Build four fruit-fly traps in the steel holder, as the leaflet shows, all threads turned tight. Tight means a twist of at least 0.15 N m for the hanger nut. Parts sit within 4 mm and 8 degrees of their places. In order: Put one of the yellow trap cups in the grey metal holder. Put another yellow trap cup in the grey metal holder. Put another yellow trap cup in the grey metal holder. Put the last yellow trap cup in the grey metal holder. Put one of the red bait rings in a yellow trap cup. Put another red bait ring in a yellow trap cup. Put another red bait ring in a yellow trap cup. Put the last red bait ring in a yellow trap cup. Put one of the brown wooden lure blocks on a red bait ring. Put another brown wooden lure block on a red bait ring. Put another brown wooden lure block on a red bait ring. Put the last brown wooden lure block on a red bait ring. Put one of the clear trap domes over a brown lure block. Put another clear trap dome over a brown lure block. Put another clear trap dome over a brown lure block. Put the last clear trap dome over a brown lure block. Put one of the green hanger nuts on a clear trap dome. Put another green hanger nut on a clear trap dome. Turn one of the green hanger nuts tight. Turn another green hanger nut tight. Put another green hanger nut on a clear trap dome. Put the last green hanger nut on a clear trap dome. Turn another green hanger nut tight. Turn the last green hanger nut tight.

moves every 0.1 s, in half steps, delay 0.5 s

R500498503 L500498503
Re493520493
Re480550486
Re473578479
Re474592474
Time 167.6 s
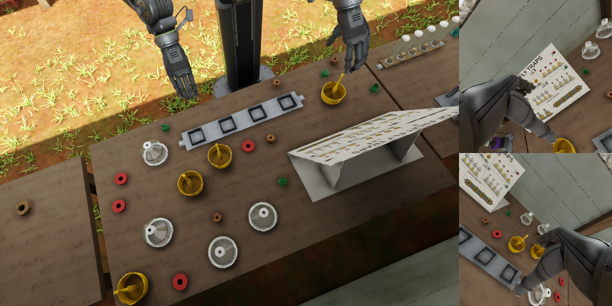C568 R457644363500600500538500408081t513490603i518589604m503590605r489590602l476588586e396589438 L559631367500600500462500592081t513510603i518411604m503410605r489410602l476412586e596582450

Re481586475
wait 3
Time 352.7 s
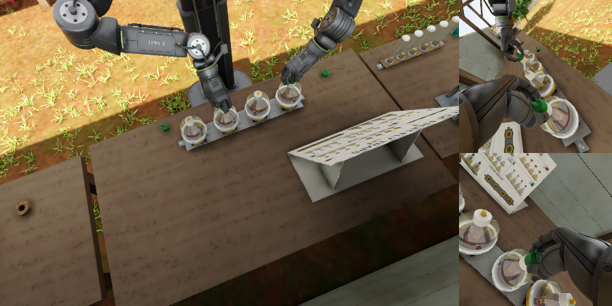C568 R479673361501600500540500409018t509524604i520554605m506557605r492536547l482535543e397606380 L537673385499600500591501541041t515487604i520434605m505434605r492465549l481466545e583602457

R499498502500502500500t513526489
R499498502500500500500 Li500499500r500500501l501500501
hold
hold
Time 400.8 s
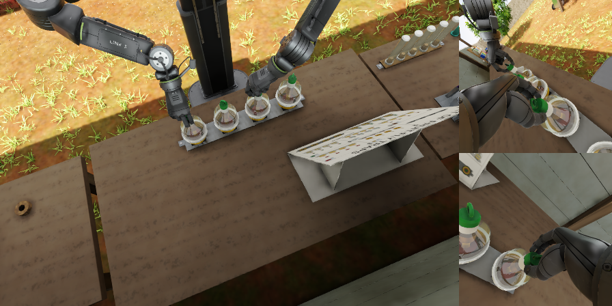C568 R450673351498600501553502415030t513518604i520560605m506561605r492535548l482535543e374593390 L508673373502600500594499535030t513482604i520440605m505441606r492466548l482466543e567599436

R500496497498452499500r500500502l500500501 L497498508502464501500l500500501e478460489
R502496501498454499500e490544503 L497496508502468501500l500500501e502500501
R504498505498456499500l500500501 L501498506499466502500r500499501l501501502e545554527
R504498505498456499500l501499502e492554504 L503498502497466500500e532546517
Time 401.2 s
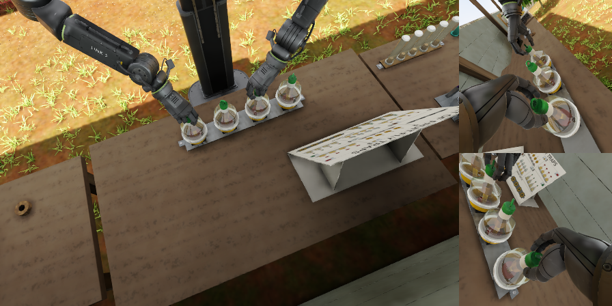C568 R450673351499600501587501451034t513516604i520562605m506562605r492534554l482534548e375587389 L508673372501600499575500566034t513484604i520438605m505438606r492467554l482466547e564585433

R501498506500454500500 L504498501497464500500l500500501e536564522
R499498504500432500500l501499501 L503498500500448500500l500500501
R498498503500406500500 L502500501500428500500
R500498503501384498500 L504498501499412502500
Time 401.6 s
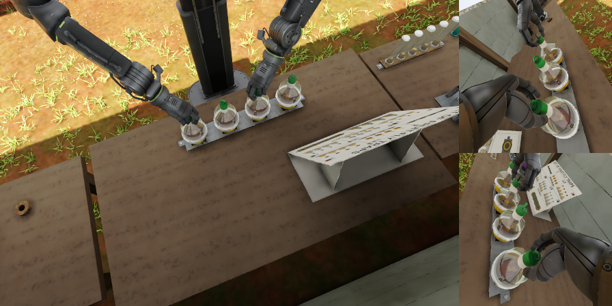C568 R450673350499600500596501473034t513516604i520562605m506562605r492534555l481534549e374592390 L508673373501600500562499578034t513484604i520438605m505438606r492467555l482466548e562581433

R502498504501374498500e589524460 L504498501497406500500e486548485
R502498504501378498500 L502498501497410500500
R502496504500392500500e597500463 L500498503497420500500e463514466
R500496503500426500500 L499498504498444499500
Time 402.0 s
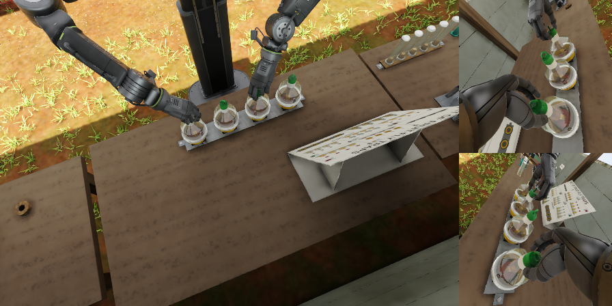C568 R450673350499600500600501505034t513516604i520562605m506562605r492534556l482533550e376599389 L508673373501600500541499591034t513484604i520438605m505438606r492466556l482467550e568592436

R500496503499460502500
R500498503499484502500
hold
hold
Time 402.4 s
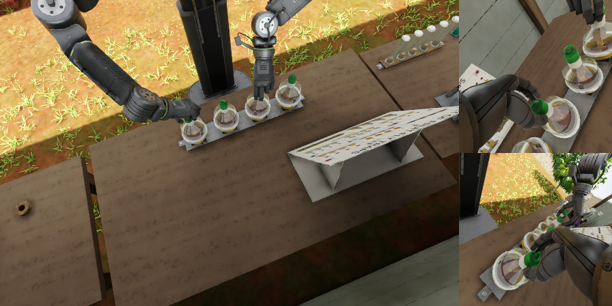C568 R450673350500600500568500573034t513516604i520562605m506562605r492534556l482533550e390602382 L508673373500600500484500599034t513484604i520438605m505438606r492466556l482467550e565599433

hold
R500498503500502500500t500505500i500495500m500495500 L500500503502502501500t500495500i500504500m500506500
R500498503500506500500t500510500i500490500m500490500 L500500503502504501500t500489500i500510500
R500498503500508500500t500506499i499497499m500497499l500500499 L500500503500506503500m500506500
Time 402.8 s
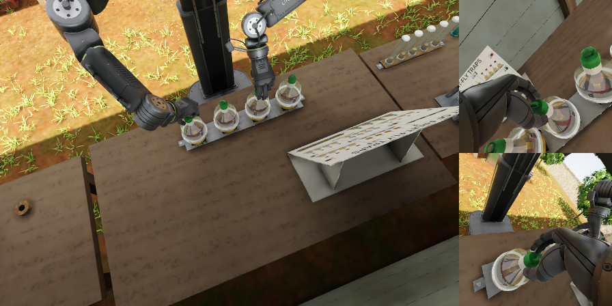C568 R450673350500600500554500584034t513516604i520562605m506562605r492534556l482533550e395602380 L508673373500600499472501596034t513484604i520438605m505438606r492466556l482467550e562599432

R500498503499512502500t500501500i500499500m500499500l500500499 L500498503499508502500t500496500i500504500m500506500
R500498503499522502500t501505499i499497499m499497499 L500498503500516500500t500496499m500503499
R500498503500540500500t501515496i499490498m499491497r500500498l500500499e471492509 L502500504500530500500t501485495i499506498m500507497r500500498l500500498
R500498503498570499500t503525491i498486496m499487495l500500498 L500500503500554500500t502475491i498510497m500511495
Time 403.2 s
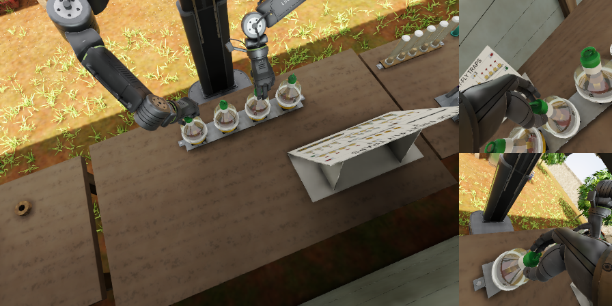C568 R450673350500600500555500583023t513521605i520556605m506556605r492534556l482533550e394602381 L508673373500600500473500596023t513479605i520443605m505442606r492466556l482467550e562599432

R500498503498596499500t503526490r500500497l501500498 L500498503500572500500t502474490i498512496m500512494r500500497l501500498
R499498504500592500500i498487496l501500498 L500498503500568500500t502474490i498513496m500514494l501499498e520474517
R500498503501574498500r500500498l501500498e453484521 L500498503499554502500r500500498
R500498503500556497500t504524491m500489496r500500498l500500498 L502498501499540502500r500500498l500500498
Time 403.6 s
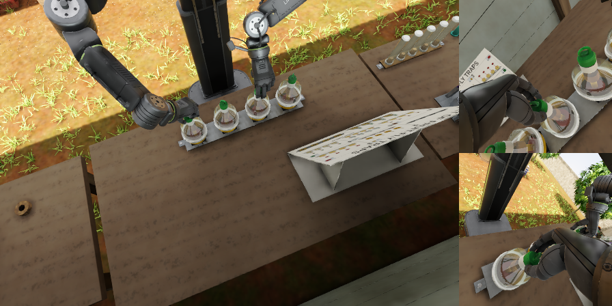C568 R450673350499600500565501576021t512522604i520556605m505555605r492534555l482533549e392601381 L508673373500600500481500598021t513478605i520445605m505444606r492466555l482467550e564598433

R502498501500546497500r500500498l500500498 L502498501499534502500r500500498l500500498
R502498504500544500500 L500498503500534500500
R502498504500546500500r500500498l500501498 L499498504500534500500r500500498l500500498
R500498503500558500500 L499500504500544500500
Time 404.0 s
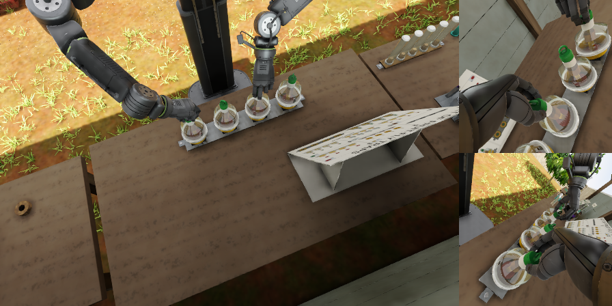C568 R450673350499600500595501532019t512524604i520555605m505555604r492534552l483533546e381599386 L508673373500600500521500598019t514476604i520446605m506444605r492466552l483466547e567594436

R499500502499572502500e488460506 L499500504500554500500e480452486
R500500503498578499500r500501498l500501499 L500500503500558500500t501474490r500499498l500499499e469448478
R500498503498564499500 L503498500499546502500
R502498504500544497500e513460495 L502498497497532500500
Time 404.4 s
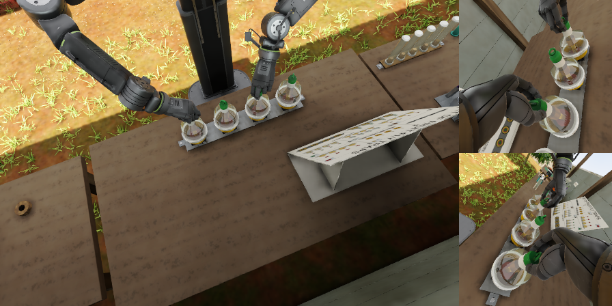C568 R450673350499600500600501506019t512523604i520555605m505555605r492533550l482533544e376596388 L508673373500600500541500591019t514476604i520446605m506444605r492466550l482467545e568591436

R502498504501530498500 L501498498497522500500
R502498504501524498500r499501499e500496500 L500498503500518500500
R502498504500522500500 L499498504500518500500r499499499l500499499
R502498504500522500500 L499498504500518500500
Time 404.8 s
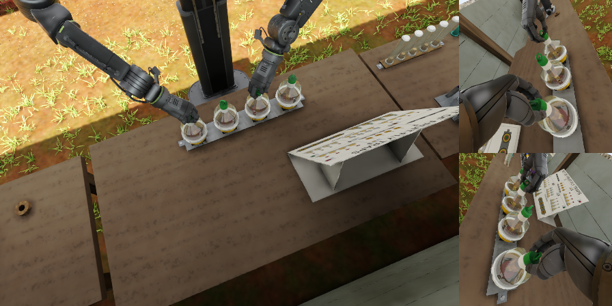C568 R450673350499600499595501469019t512523604i520555605m505554605r492534548l482534543e375588389 L508673373500600501564499577019t513476604i520446605m506444605r492465548l482466544e564584434

R500498503500524500500 L499500504500518500500
R500498503500524500500 L499498504500516500500
R500500503500524500500 L499498504499516502500
R500498503500522500500 L500498503499516502500
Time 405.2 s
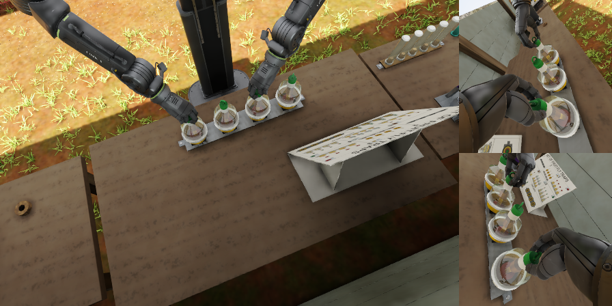C568 R450673350500600500589500454019t512523604i520555605m505554605r491535547l482535543e376586389 L508673373500600500573500568019t513476604i520446605m506444605r492465548l482465543e565586434

R500498503500522500500 L500498503500516500500
R502498501500524500500 L500498503500518500500
R500500503500530500500 L500498503500524500500
R500500503500536500500 L500498503499528502500
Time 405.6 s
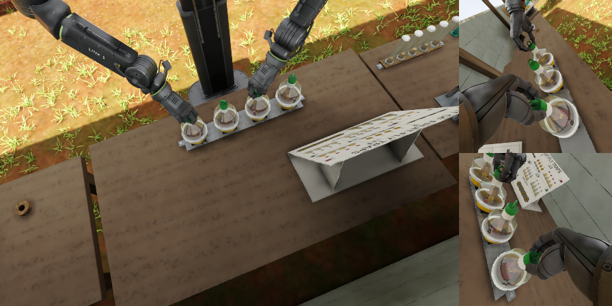C568 R450673350500600500581500441019t512523604i520555605m505555605r491535547l482535543e373589390 L508673373500600500580500560019t513476604i520446605m506444605r491464547l482465542e567591436

R500498503500540500500 L500500503499530502500
R502498501498542499500 L500498503499532502500
R502498501497544500500 L500498503500532500500
R502498501497544500500 L500498503500534500500
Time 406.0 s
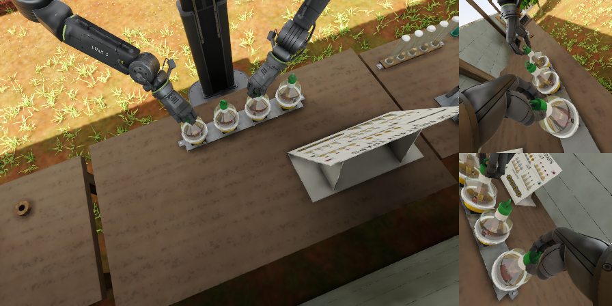C568 R450673350500600500571500430019t512523604i520555605m505555605r491535547l482535543e372592391 L508673373500600500587500550019t513476604i520446605m506444605r491464547l482465542e568596437

R500498503500544500500 L499498504500534500500
R500498503500544500500e522506486 L499498504500532500500
R500500503500544500500 L498498503500532500500
R500500503500544500500 L499498502500532500500
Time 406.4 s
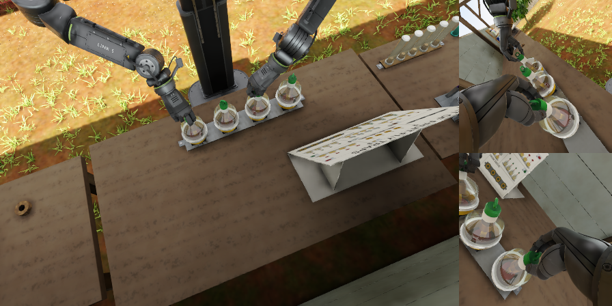C568 R450673350500600500555500416019t512523604i520555605m505555605r491535547l482535543e373596391 L508673373500600500594500535019t513476604i520446605m506444605r491464547l482465542e568601437

R500498503500544500500 L500498503500532500500
R500498503500548500500 L500498503500536500500
R500500503500562500500e546508476 L500500503498548499500
R500500503499572502500e563496469 L499498502499554502500e457502467
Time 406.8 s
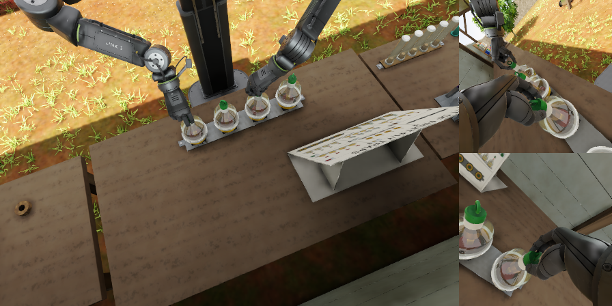C568 R450673350500600500531500405019t512523604i520555605m505555605r491535547l482535543e375597389 L508673373500600500599500517019t513476604i520446605m506444605r491464547l482465542e566604435

R502498501499556502500 L500498503499542502500
hold
hold
R500498503500504500500
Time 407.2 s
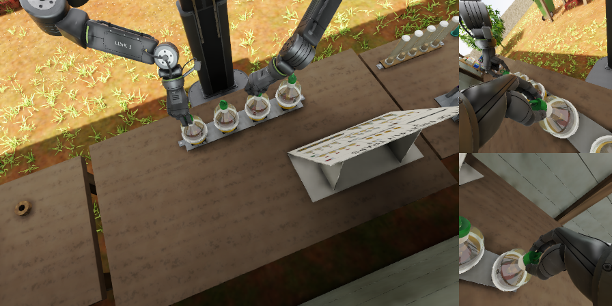C568 R450673350500600500497500400019t512523604i520555605m505555605r491535547l482535543e380599386 L508673373500600500600500491019t513476604i520446605m506444605r491464547l482465542e562607433

hold
hold
Rt505523492r500501500 Lt501475490i498511496m499513495
R498500503500496500500t502511497i499493498m500495498 L500498503500498497500t500488497i499505499m499506498
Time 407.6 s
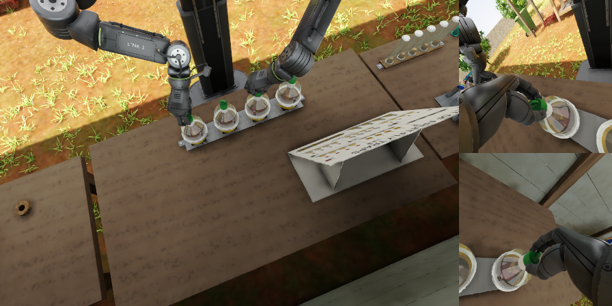C568 R450673350500600500479500402019t512523604i520555605m505555605r491535547l482535543e386598383 L508673373499600500597501477019t513476604i520446605m506444605r491464547l482465542e558606430

R498500503500490500500t499500500i500501500m500500501r500499500 L500498503500494497500t500501500i500499500m500501500
R498500503500472500500t499499500m500501500r500499500 L500498503500480497500m500499500
R500500503500450500500t500499500i500502500m500502500e472486512 L500498503500462500500t500501500i500498500m501498500
R500500503500420500500t500499500i500502500m500503500 L500498503500440500500t500501500i500498500m500498500
R502498504500396500500t500498500i500503500m500504500 L500498503499422502500t500503500i500497500m500497500e544474531
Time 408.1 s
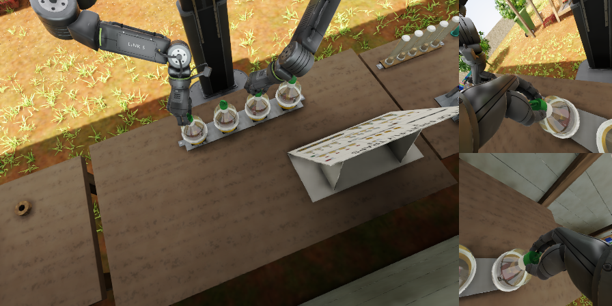C568 R450673350500600500478500402019t512523604i520555605m505554605r491536547l482535543e386598383 L508673373500600500597500477019t513477604i520445605m506444605r491464547l482465542e558606430

R499498504500380500500t500495500i500505500m500507500r500500502l500499502 L500498503499410502500t500506500i499493500m500494500r500502502l500501501
R499498504501376498500i500504500m500505500r500499505l500499504e453478528 L500498503499408502500t500505500i499495500m500496500r500502505l501502504e529470518
R498498503500390497500r500499504 L499498504499418502500t500503500r500502505l500501503e516434509
R500496500500410497500 L498496503499434502500l501501505
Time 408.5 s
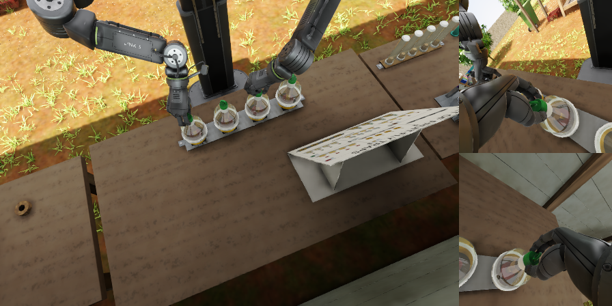C568 R450673350500600500504500400024t512521604i520558605m505557605r491535547l482535543e381596385 L508673373501600500600499496024t513479605i521443605m506442606r491464547l482465542e562605432

R500496500500426497500r500500502l500500501e519452491 L500498503499444502500
R501496498500434497500t501500500l500500501e524464487 L500498503499450502500r500500502l501501503e449402464
R501494496497442498500r500500502l500500501 L499498504499454502500e436398462
R501494498497446498500r500500502l500500501e498526499 L500496507502460501500r500500502l500500501
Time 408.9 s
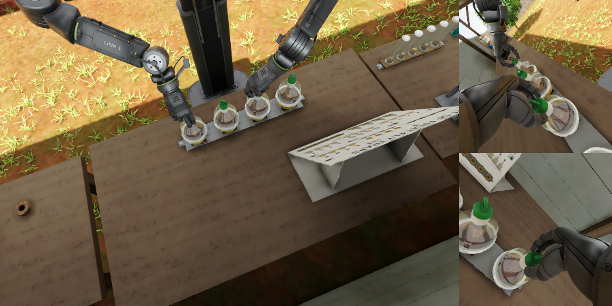C568 R450674351498600501566502425034t512516604i520562605m505563605r492534551l482534546e373593390 L508673373501600500589499545034t513484605i520437605m506437606r491466551l482466545e568598436

R500498503498448499500l500500501 L499498509502462501500l500500501e521528512
R501498506500448500500r500500502l501500501e488564506 L501500506500460500500r500500501e533546519
R504496505500444500500 L506498502497456500500r500499501e540564526
R502498504500424500500l501500501 L506498499497442500500
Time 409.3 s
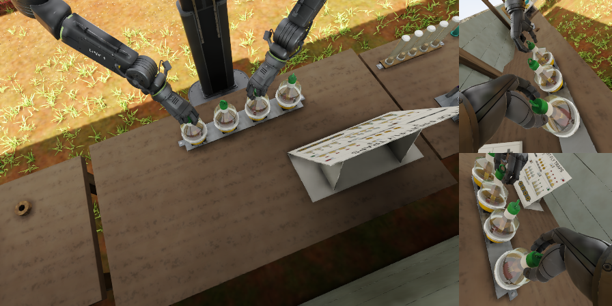C568 R450674351499600501589501454034t512516604i520563605m505563605r492534553l481534547e376587389 L508673373501600500573499568035t513485605i520437605m506437606r491467553l482467549e562581432

R500498503501400498500 L503498500497424500500
R500498503501382498500 L503496500497410500500
R502498504502374497500l500499501e591524457 L503496500497406500500e484550489
R502498504500380497500 L502498501497410500500
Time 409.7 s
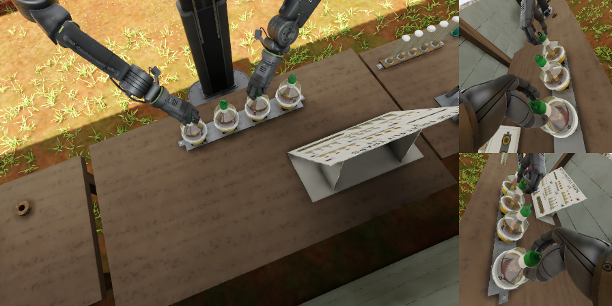C568 R450673350499600500598501483034t513516604i520563605m505563605r492534555l482533549e374595390 L508673373501600501556499583035t513485605i520437605m506437606r491467555l482467550e565585434

R502496504501392498500e597500463 L499498504498420499500e461516468
R500496503500424500500 L499498504498444499500
hold
hold
